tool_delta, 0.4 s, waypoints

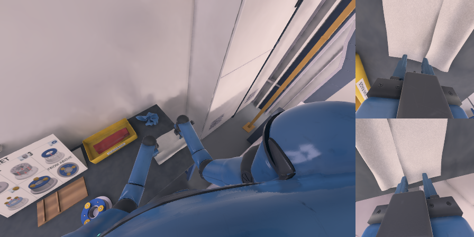R 11 861 466, -9 99 11, -60 -14 78, 41. L -172 862 328, -8 99 11, 60 13 -79, 41. Base. Camera 888, 0 81 58, 100 0 0

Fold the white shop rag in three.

R500523499505500500500 L500477498495500500500 B500500500
